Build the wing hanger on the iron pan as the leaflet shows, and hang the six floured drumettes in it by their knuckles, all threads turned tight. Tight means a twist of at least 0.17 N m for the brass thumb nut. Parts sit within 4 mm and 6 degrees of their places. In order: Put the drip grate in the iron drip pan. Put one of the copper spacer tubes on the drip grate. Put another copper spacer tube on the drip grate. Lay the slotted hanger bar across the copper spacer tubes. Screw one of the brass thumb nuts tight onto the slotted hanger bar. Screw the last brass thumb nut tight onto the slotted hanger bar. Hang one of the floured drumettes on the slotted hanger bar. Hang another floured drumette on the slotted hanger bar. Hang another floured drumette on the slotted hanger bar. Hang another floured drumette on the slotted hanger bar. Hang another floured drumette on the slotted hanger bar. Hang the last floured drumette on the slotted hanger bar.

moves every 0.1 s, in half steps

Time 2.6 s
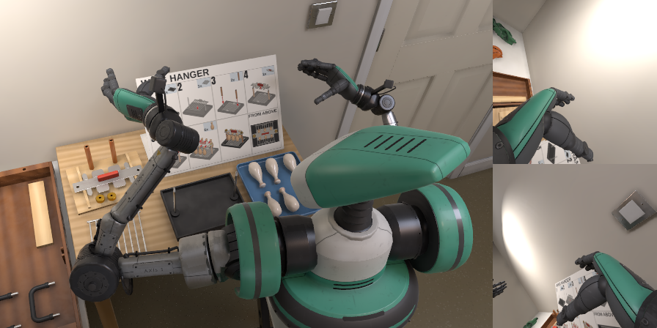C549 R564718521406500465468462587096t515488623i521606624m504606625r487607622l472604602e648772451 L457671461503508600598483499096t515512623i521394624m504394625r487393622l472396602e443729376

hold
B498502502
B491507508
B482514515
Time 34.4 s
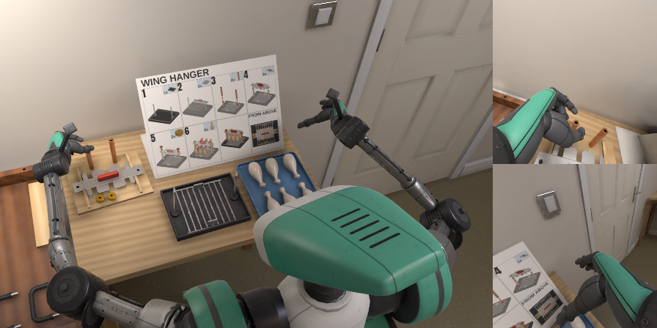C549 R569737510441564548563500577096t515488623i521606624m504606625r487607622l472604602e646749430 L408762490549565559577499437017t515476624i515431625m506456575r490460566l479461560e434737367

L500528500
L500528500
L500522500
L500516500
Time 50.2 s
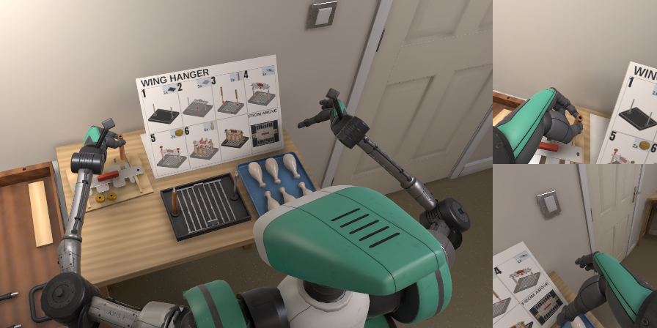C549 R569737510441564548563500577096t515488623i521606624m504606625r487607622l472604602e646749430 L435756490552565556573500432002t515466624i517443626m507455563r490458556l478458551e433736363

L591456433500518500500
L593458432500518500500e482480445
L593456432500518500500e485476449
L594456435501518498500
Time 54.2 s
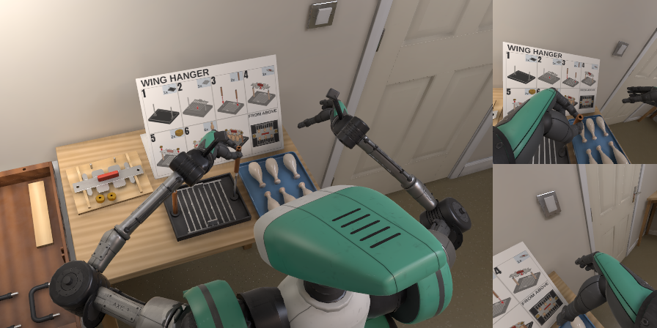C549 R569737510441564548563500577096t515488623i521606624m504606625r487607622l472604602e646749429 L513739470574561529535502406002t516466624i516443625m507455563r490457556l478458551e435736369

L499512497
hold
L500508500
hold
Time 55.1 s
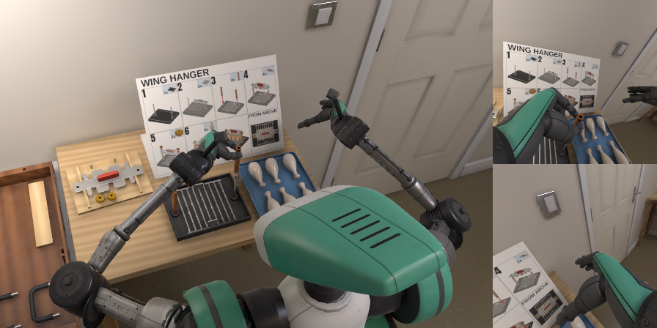C549 R569738510441564548563500577096t515488623i521606624m504606625r487607622l472604602e646749429 L513739470574561528535501406002t516466624i516443626m507455563r490457556l478458551e435736369

hold
hold
hold
hold
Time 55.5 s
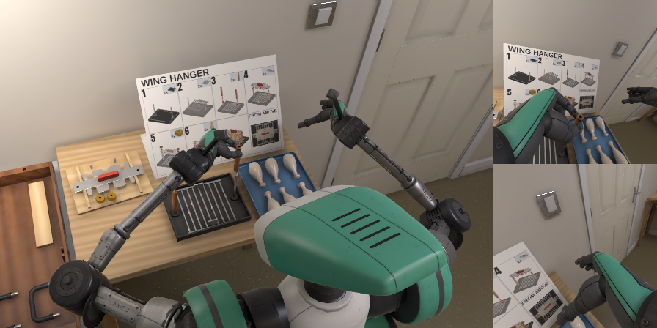C549 R569737510441564548563500577096t515488623i521606624m504606625r487607622l472604602e646749429 L513738470574561528535501406002t516466624i516443626m507455563r490457556l478458551e435735370

L502498496498500499500
L503498495496500498500
L502500496t500490497
L501504498
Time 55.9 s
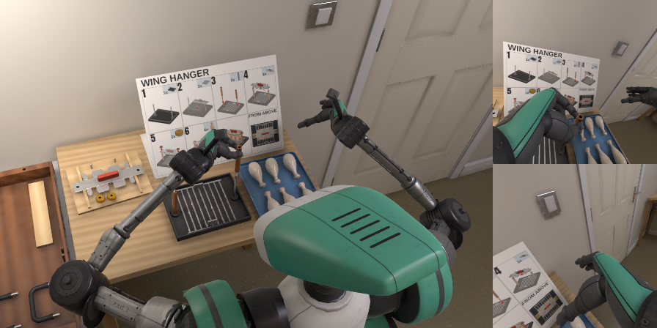C549 R569737510441564548563500577096t515488623i521606624m504606625r487607622l472604602e646749429 L514737469574561527535500406002t516466624i516443626m507455563r490457556l478458551e435735370

L500506500
L500506500
L500508500
L500512500
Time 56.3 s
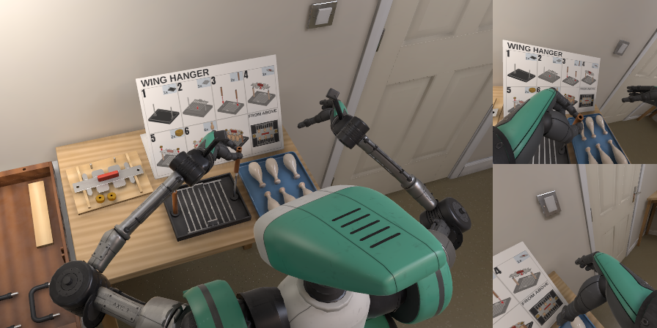C549 R569737510441564548563500577096t515488623i521606624m504606625r487607622l472604602e646749429 L514739469574561527535500406002t515466624i516443626m507455563r490457556l478458551e435736369

L501510498
hold
hold
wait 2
L500520500498500499500
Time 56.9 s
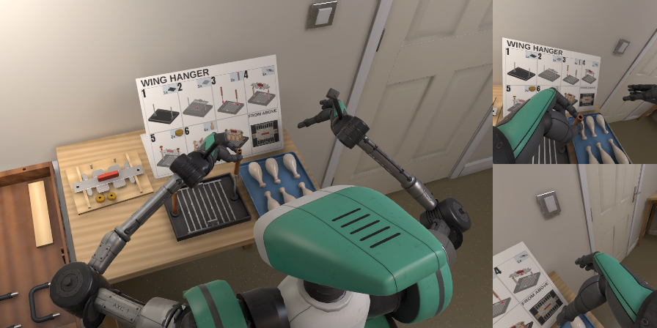C549 R569737510441564548563500577096t515488623i521606624m504606625r487607622l472604602e646749429 L514740469574561527535500406002t515466624i516443626m507455563r490457556l478458551e435736369

L499542502e498510492
L499562502498500499500
L497566501498500499500
L499570502496500498500
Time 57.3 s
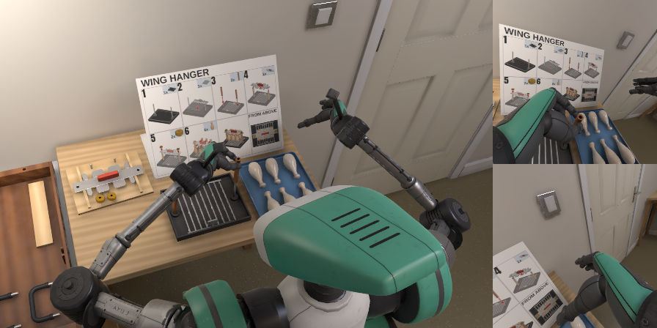C549 R569737510441564548563500577096t515488623i521606624m504606625r487607622l472604602e646749430 L514751469575561526535498406002t515466624i516443626m507455563r490457556l478458551e435740367

L499566502
L499558502498498499500
L500548500
L500536500498500499500
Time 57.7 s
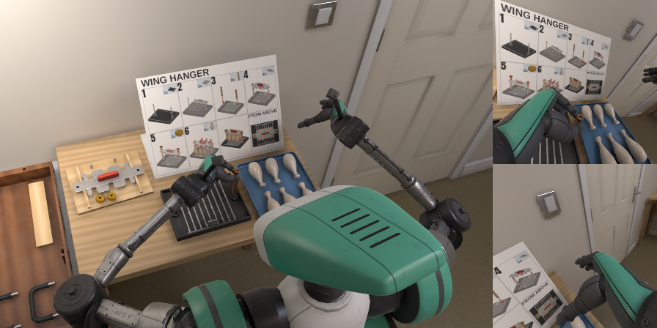C549 R569737510441564548563500577096t515488623i521606624m504606625r487607622l472604602e646749430 L513763470575561526535496407002t515466624i516443626m507455563r490457556l478458551e436745366

L500524500t501492498i501509497
Lt500497499i500503499
L500502500t500501500i500499500
Lt500501500i500499500
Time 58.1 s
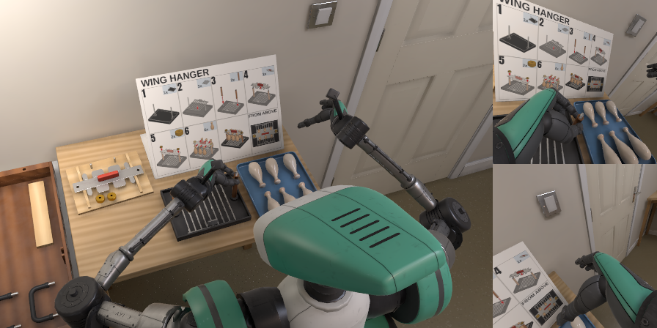C549 R569737510441564548563500577096t515488623i521606624m504606625r487607622l472604602e646749430 L514766470575561525535496406003t515467624i516442626m507455563r490457556l478458551e437746365

Lt500502500i500498500
Li500498500
Lt500506500i499493500m500500502r500501501l500501501
Lt500506500i499492500m500499504r500501502l500501504
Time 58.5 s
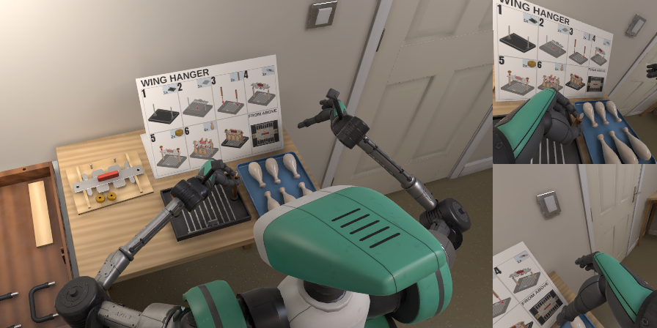C549 R569737510441564548563500577096t515488623i521606624m504606625r487607622l472604602e646749430 L514766470575561525535496406008t514470624i516439626m507455563r490457556l478459551e437746365

Lt500504500m500501507r500502506l500501503
Lt501501500m500501504r500501504l501501505
Lm500502505l501501504
Lm500501504r500502503l501501504
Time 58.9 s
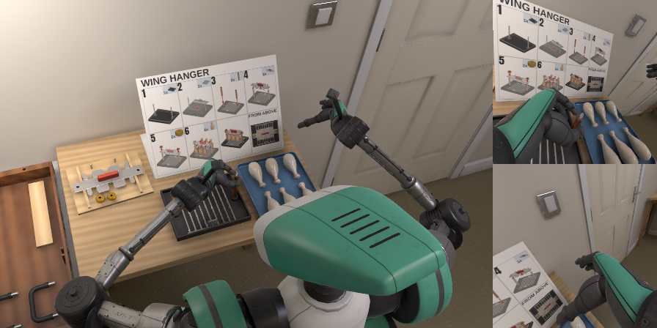C549 R569737510441564548563500577096t515488623i521606624m504606625r487607622l472604602e646749430 L514766470575561525535496406014t515474624i515432626m507456570r490459561l479460557e437746365

Lr500502503
Lm500500502r500501503
Lm499499502l500500501
Lr500499501
Lr500499501
Lr500499501
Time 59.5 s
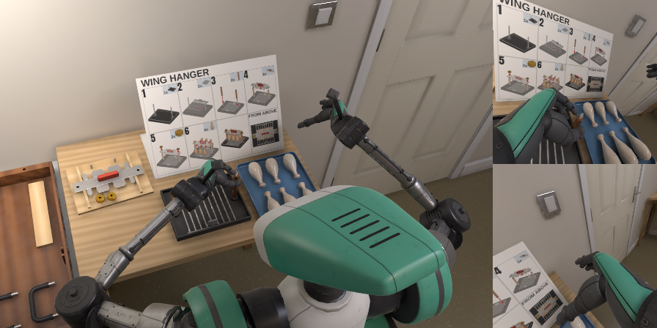C549 R569737510441564548563500577096t515488623i521606624m504606625r487607622l472604602e646749430 L513766470575561525535496406014t515474624i515432626m506456574r490460565l479461559e437746365

L500486500r500500501
L500462500e494482503
L488440501e489468503
L467430503e484460496
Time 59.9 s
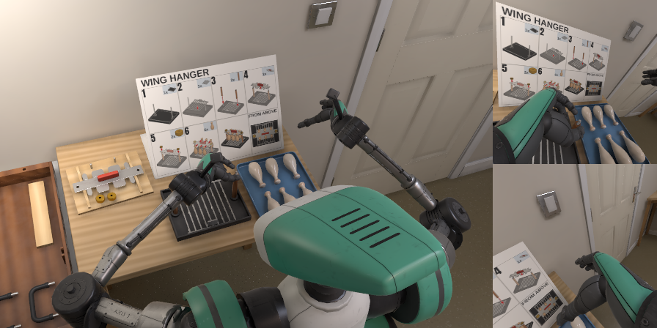C549 R569737510441564548563500577096t515488623i521606624m504606625r487607622l472604602e646749430 L512758470575561526535496407014t515474624i515432626m506456574r490460566l479461560e436743366

L438434505501498503500
L411446509500498504500
L394458511500498504500
L389460513500498504500
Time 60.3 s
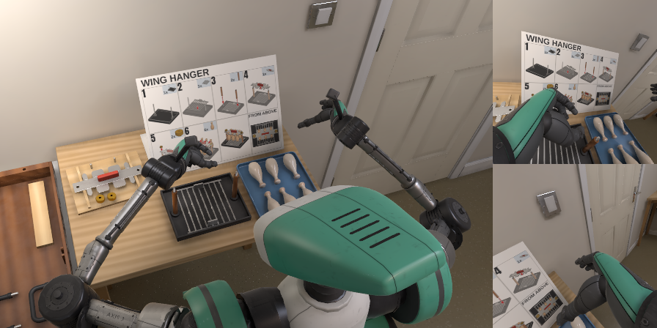C549 R569737510441564548563500577096t515488623i521606624m504606625r487607622l472604602e646749430 L494748472573563527537497407014t515474624i515432626m506456574r490460566l479461560e432736361

L389466513500498504500
L388470515499498506500
L386482514
L384498513500498504500
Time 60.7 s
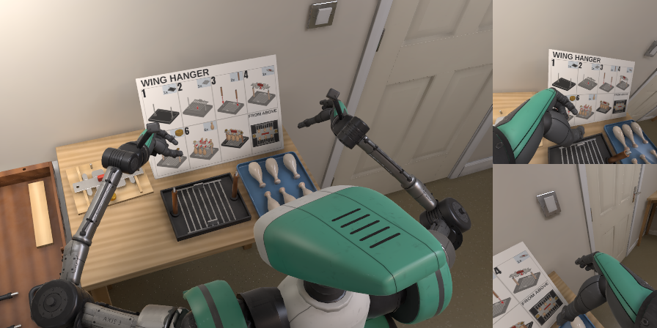C549 R569737510441564548563500577096t515488623i521606624m504606625r487607622l472604602e646749430 L471743475571565527538497407014t515474624i515432626m506456574r490460566l479461560e430733358

L386518514500498504500t500501501e498498495
L390534514499498506500e501502498
L395546514499498506500t500501500e503508506
L398556513499498506500e506516510
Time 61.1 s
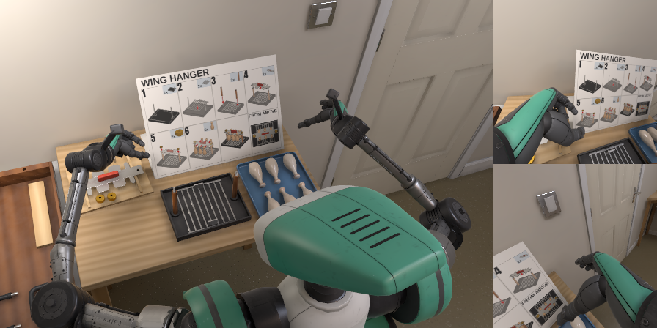C549 R569737510441564548563500577096t515488623i521606624m504606625r487607622l472604602e646749430 L449751477568568528539498408015t515475625i515432626m506456574r490460566l479461560e430733358

L399560514500498504500e509516516
L399562511500496504500
L406562511500496504500i500499500
L416566509499498506500
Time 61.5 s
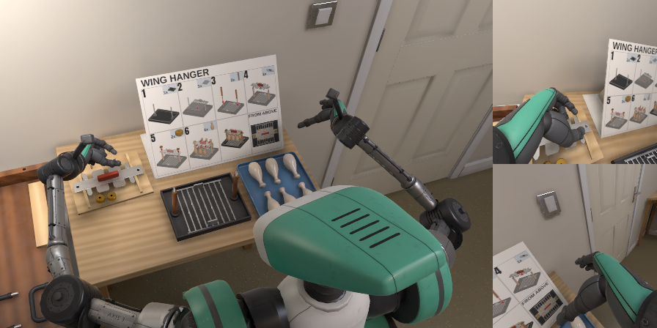C549 R569737510441564549563500577096t515488623i521606624m504606625r487607622l472604602e646749430 L429763479566570529541499409016t515475624i515432626m506456574r490460566l479461560e433737363

L437564507
L465558506
L487540502
L497520501
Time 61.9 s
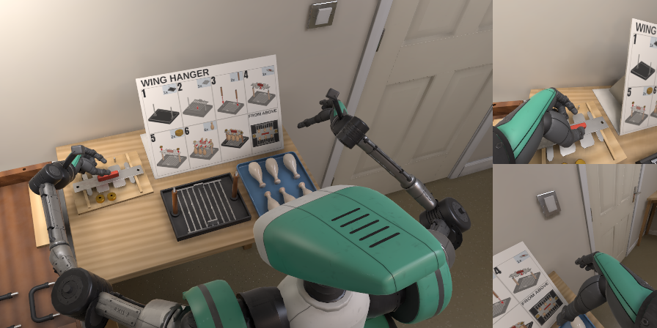C549 R569738510441564548563500577096t515488623i521606624m504606625r487607622l472604602e646749430 L422773480565571528540499409016t515475624i515431626m506456574r490460566l479461560e436740368

hold
hold
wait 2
L500514500
L500528500
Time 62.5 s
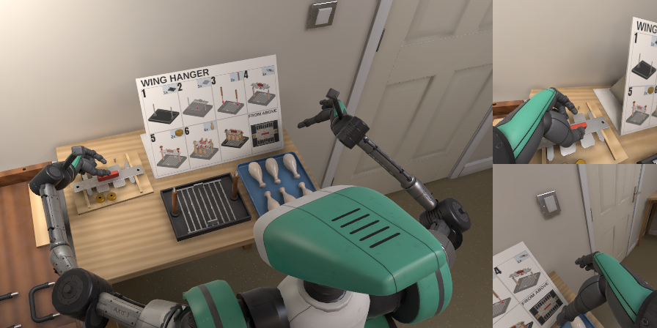C549 R569737510441564548563500577096t515488623i521606624m504606625r487607622l472604602e646749430 L422774480565571528541500409016t515475624i515431626m506456574r490460566l479461560e436741368

L500540500500498500500
L500536500
L500530500
L500522500
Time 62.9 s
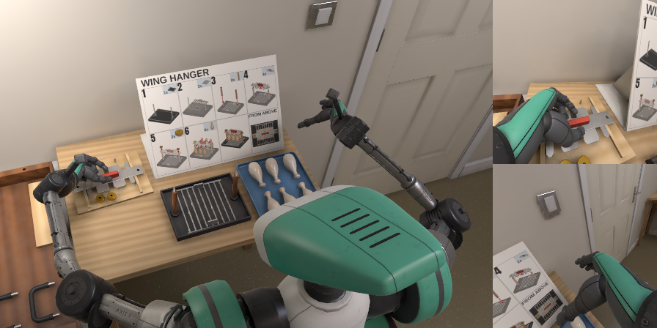C549 R569737510441564548563500577096t515488623i521606624m504606625r487607622l472604602e646749430 L422782480564571529541500409016t515475624i515431626m506456574r490460566l479461560e437744369

hold
hold
hold
Lt500495500i500506500
hold
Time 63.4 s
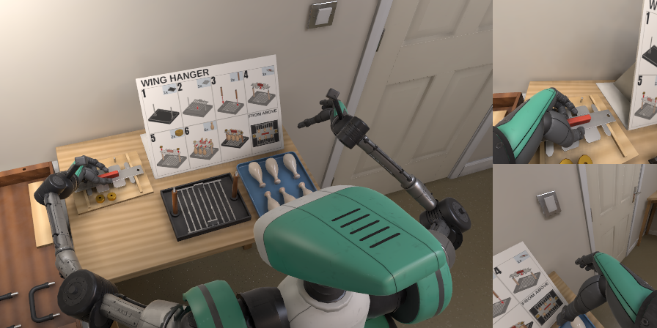C549 R569737510441564548563500577096t515488623i521606624m504606625r487607622l472604602e646749430 L422783481564571529542500409015t515474624i515432626m506456574r490460566l479461560e438744369

Li500507499
Lt500496500i501507499
hold
Lt500496500i500504500
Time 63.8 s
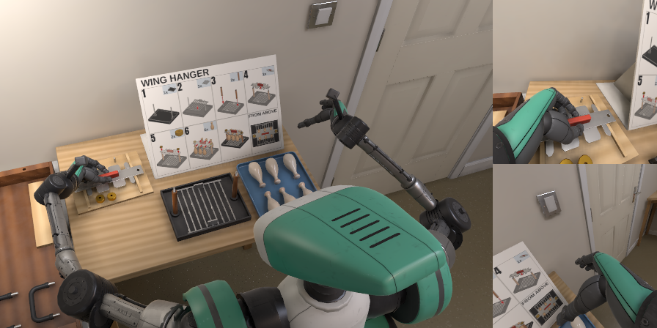C549 R569737510441564548563500577096t515488623i521606624m504606625r487607622l472604602e646749430 L422783481564571529542500409005t515468624i516441625m506456574r490460566l479461560e438744369

Lt500496500i500503500
Lt500496500i500502500
Lt500498499
Lt500494498i501506498m500500498r500499499l500500499
Lt501491497i502510497m501500497r500500497l501500497
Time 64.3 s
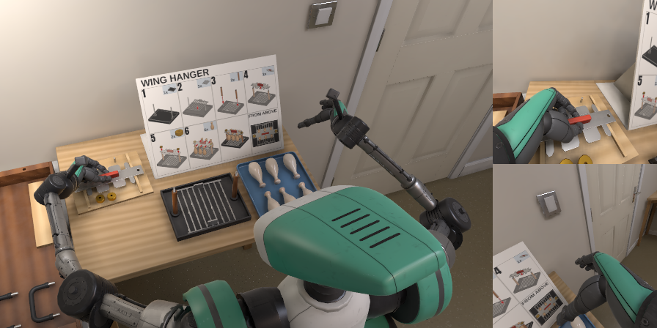C549 R569737510441564548563500577096t515488623i521606624m504606625r487607622l472604602e646749430 L422783481564571529542500409002t515466624i516442625m506456573r490460565l479461559e438744369

hold
Lt500491497i501510497m500500497r500500497
Lm500500497r500500497l500500497
Lt501491497m500500497
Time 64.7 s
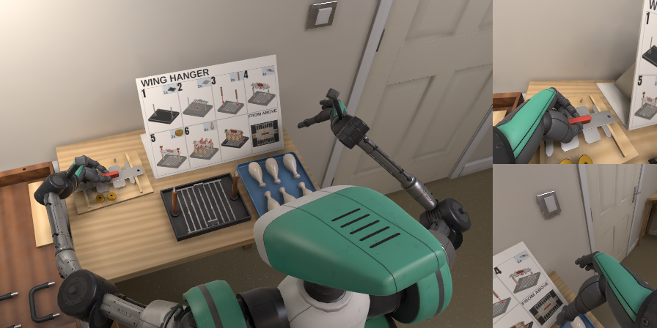C549 R569737510441564548563500577096t515488623i521606624m504606625r487607622l472604602e646749430 L422783481564571529542500409001t515466624i516443625m506456570r491460561l479461555e438744369

Lm500500497r499500497
Lm500500497r499500497l500499498
hold
Lm500500497r500499498l500499498
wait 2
L501478498m500499498r500499499l500499499
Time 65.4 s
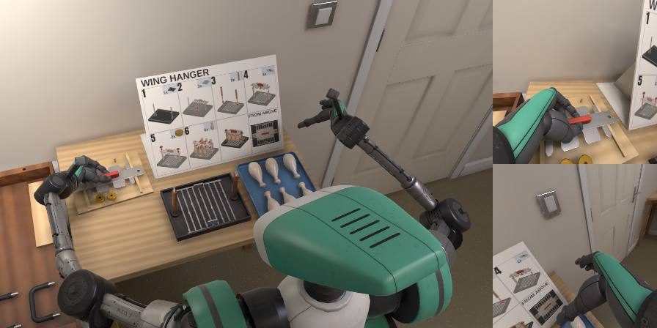C549 R569737510441564548563500577096t515488623i521606624m504606625r487607622l472604602e646749430 L422783481564571529542500409001t515466624i516444625m507456565r490459557l478460552e438744369

L503452499
L508416498
L517394493500502500500m500500499r500498499e477460479
L526382489e477454476
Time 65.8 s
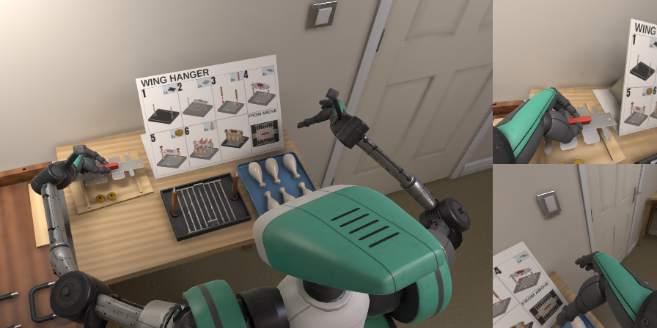C549 R569738510441564548563500577096t515488623i521606624m504606625r487607622l472604602e646749430 L424770480564571529541499409002t514466624i516443625m507455563r490458556l478459551e435739366

R501498498 L535382489500502500500e481458481
L554394484e483466473
L573414478500504500500e483474464
L593442471
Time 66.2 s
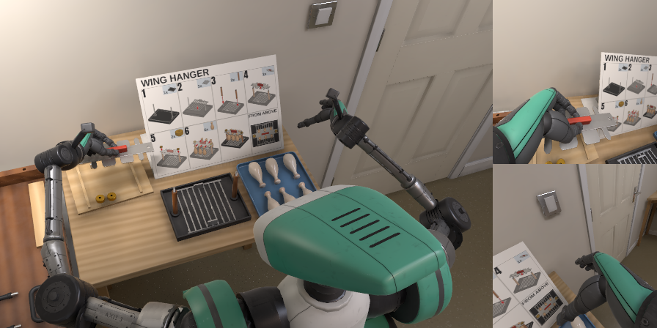C549 R569737510441564548563500577096t515488623i521606624m504606625r487607622l472604602e646749430 L434749477564571528540500408002t514466624i516443625m507455563r490457556l478459551e431732360

L606466468
L613484468501502498500
L617494468
L617498468
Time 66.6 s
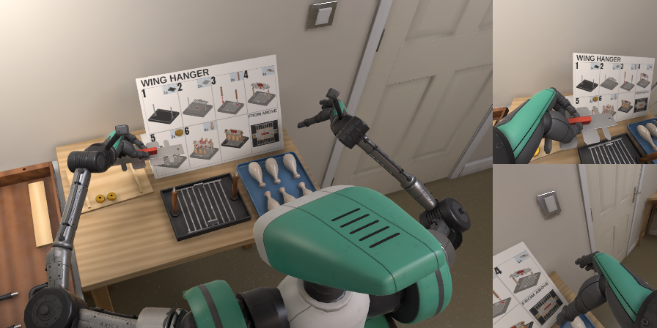C549 R569737510441564548563500577096t515488623i521606624m504606625r487607622l472604602e646749430 L456745471565571528539500408002t514466624i516443625m507455563r490457556l478459551e429731353

L617498468500504500500
L615496469
L610498468e499494502
L597498472
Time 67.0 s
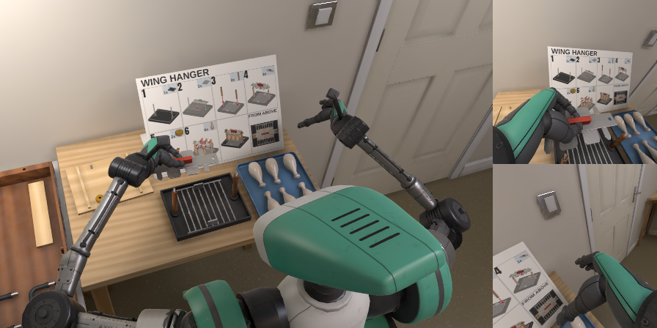C549 R569737510441564548563500577096t515488623i521606624m504606625r487607622l472604602e646749430 L479745465565571527538500407002t514466624i516443625m507455563r490457556l478459551e428730351

L578498478
L557502483
L539508487
L523520492500502500500t503491498
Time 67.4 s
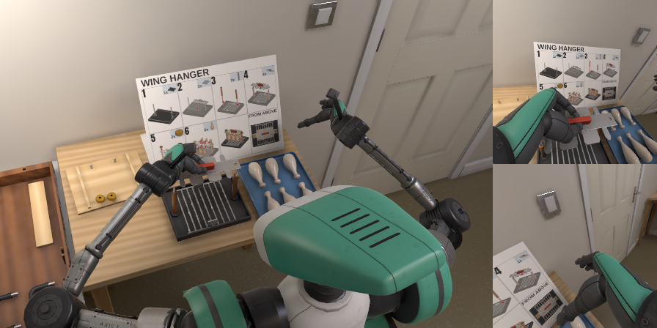C549 R569737510441564548563500577096t515488623i521606624m504606625r487607622l472604602e646749430 L492746461565571526538500407002t514466624i516443625m507455563r490457556l478459551e429731353

L514530496
L505526498
L503510499
hold
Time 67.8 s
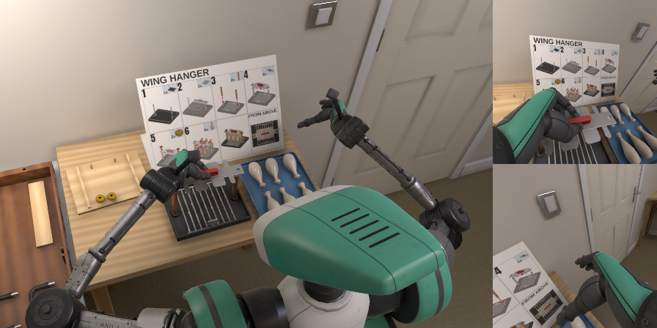C549 R569737510441564548563500577096t515488623i521606624m504606625r487607622l472604602e646749430 L494751461565571526537500407002t515466624i516443625m507455563r490457556l478459551e429733353

hold
hold
L497508501502496496500
L495518502503492495500
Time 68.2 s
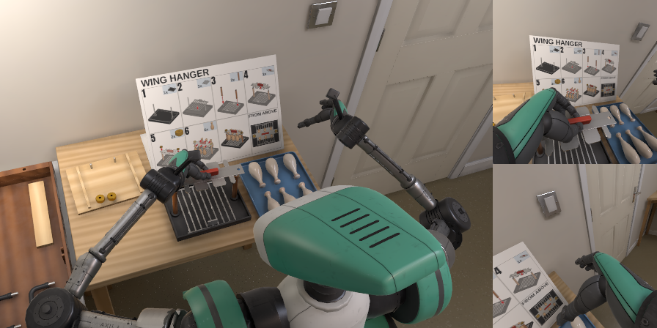C549 R569737510441564548563500577096t515488623i521606624m504606625r487607622l472604602e646749430 L494751461566571527538500407002t515466624i516443625m507455563r490457556l478459551e429733353

L496518500502492496500
hold
hold
L500498500
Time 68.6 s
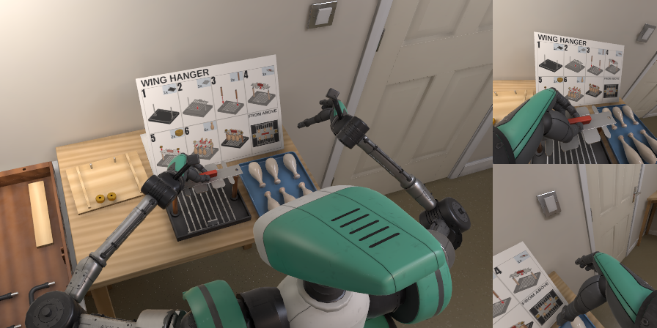C549 R569737510441564548563500577096t515488623i521606624m504606625r487607622l472604602e646749430 L493753461566569530541500409002t515466624i516443625m507455563r490457556l478459551e429734351

hold
hold
hold
L500500500502502501500
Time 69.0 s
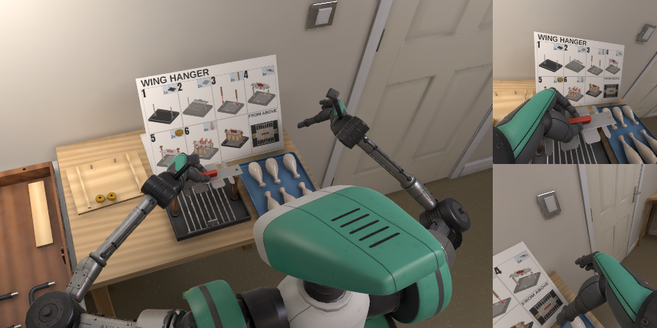C549 R569737510441564548563500577096t515488623i521606624m504606625r487607622l472604602e646749430 L493753461566569530541500409002t515466624i516443625m507455563r490457556l478459551e429734352

L500504500
L500506500
L501506498
L501508498
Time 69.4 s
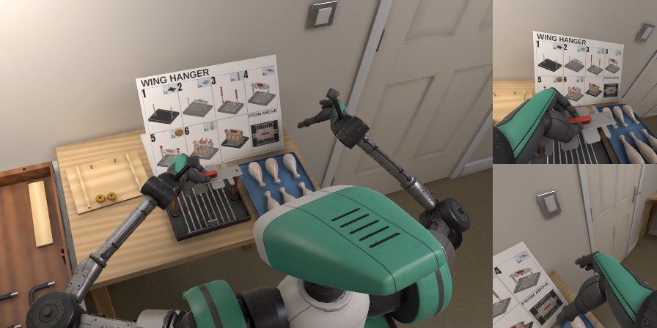C549 R569737510441564548563500577096t515488623i521606624m504606625r487607622l472604602e646749430 L493755461566569529540501408002t515466624i516443625m507455563r490457556l478459551e429734351

L501510498
L498508499
hold
hold
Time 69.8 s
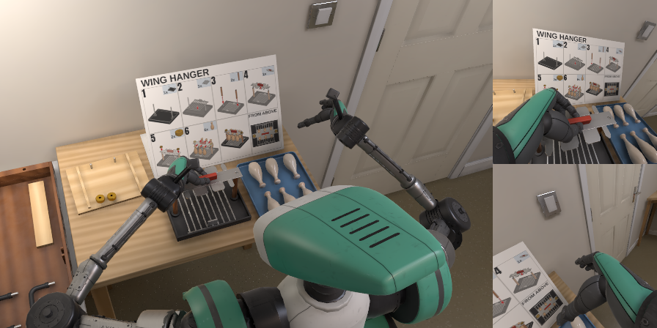C549 R569737510441564548563500577096t515488623i521606624m504606625r487607622l472604602e646749430 L493757461566569529540501408002t515466624i516443625m507455563r490457556l478459551e429735351

hold
hold
L501506498
L503514499t502493498i501507497
L501514498t501498499i501502499
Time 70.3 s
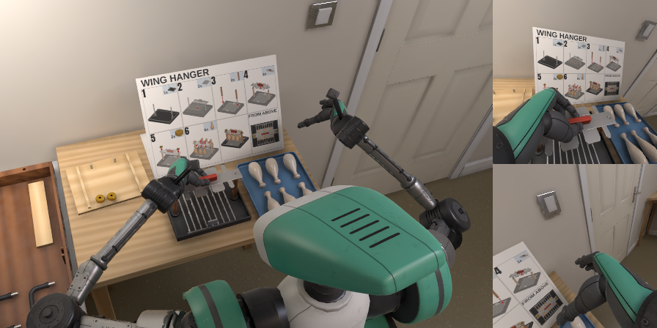C549 R569737510441564548563500577096t515488623i521606624m504606625r487607622l472604602e646749430 L493758461566569529540501408002t515466624i516443625m507455563r490457556l478459551e429735351

L500504500t500501500i500499500
Lt500501500i500499500
L500498500t500502500i499498500
Lt500502500i499498500
Lt500505500i499493500m500500502r500501501l500501501
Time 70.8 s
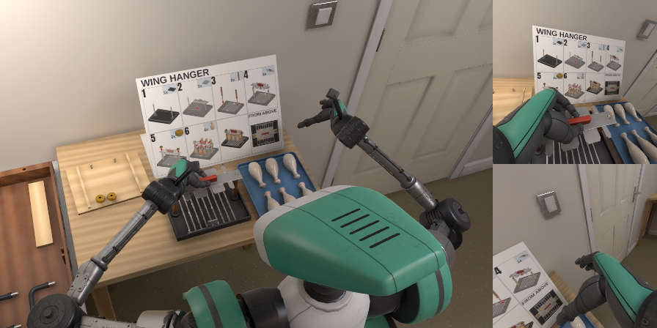C549 R569737510441564548563500577096t515488623i521606624m504606625r487607622l472604602e646749430 L493759461566569529540501408006t515468624i516441625m507455563r490457556l478459551e429736351

Lm500499504r500501502l500501504
Lt500503500m500501505r500502506l500501503
Lm500502507r500501504l501501506
Lm500501504
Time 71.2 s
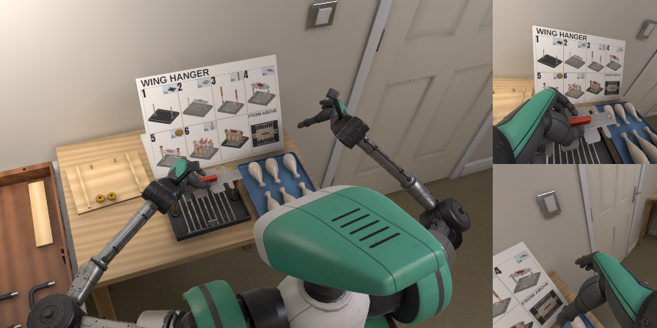C549 R569737510441564548563500577096t515488623i521606624m504606625r487607622l472604602e646749430 L493759461566569529540501408012t515472624i515434625m507456568r490459561l478460555e429736351

Lm499499503r500502503l501501504
Lm500500502r500502503
Lm500500502r500501503
Lm500500502
Lm500500502r500499501
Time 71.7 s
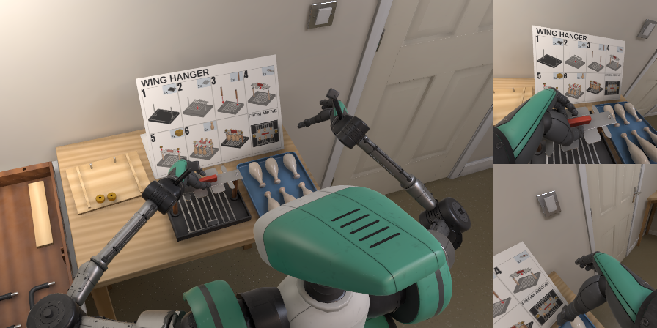C549 R569737510441564548563500577096t515488623i521606624m504606625r487607622l472604602e646749430 L493759461566569529540501408012t515473624i515434625m507456573r490460565l479461559e429736351

Lr500499501
Lr500499501
L500490500m500500501
L500478500
L501460498
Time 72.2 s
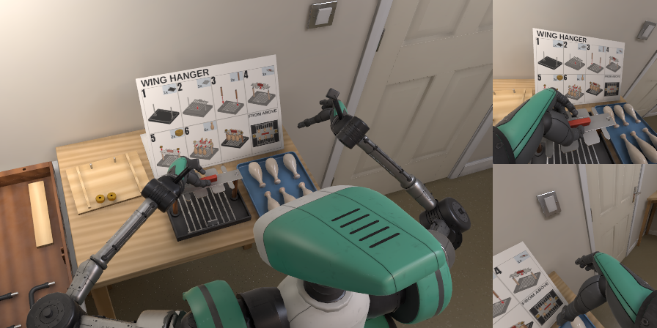C549 R569737510441564548563500577096t515488623i521606624m504606625r487607622l472604602e646749430 L493756461566569530540501408012t515473624i515434625m507456574r490460566l479461559e429735351

L501450498
L501448498e498478508
L502456501
L500472500
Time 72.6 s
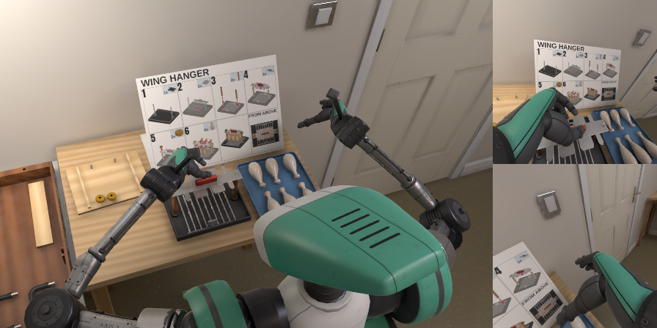C549 R569737510441564549563500577096t515488623i521606624m504606625r487607622l472604602e646749430 L494747461566569530540501408012t515473624i515434625m507456574r490460566l479461559e429732352

L500486500
hold
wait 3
R500494500 L501496498
R501482498502500501500e487504495 L501482498e506502501
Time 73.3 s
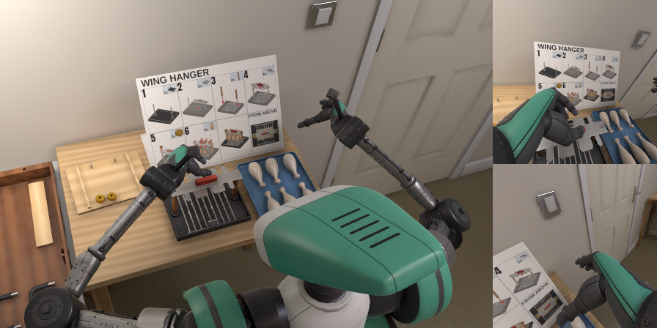C549 R569737510441564548563500577096t515488623i521606624m504606625r487607622l472604602e646749430 L494746461566569529540501408012t515473624i515434625m507456574r490460566l479461559e429731353

R501466498e475502491 L501466498e511496501
R500450496e467494489 L501450498e513484500
R499444497e463486494 L502444496e515478501
R501442498e465480493 L501442498e515474501
